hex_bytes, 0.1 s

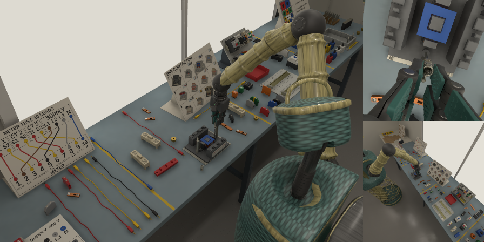R 183 1161 1298, 0 100 0, -72 0 69, 13. Base. Camera 1298, 0 67 74, 100 0 0

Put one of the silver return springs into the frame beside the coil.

7FD800833800800800EB4800800800
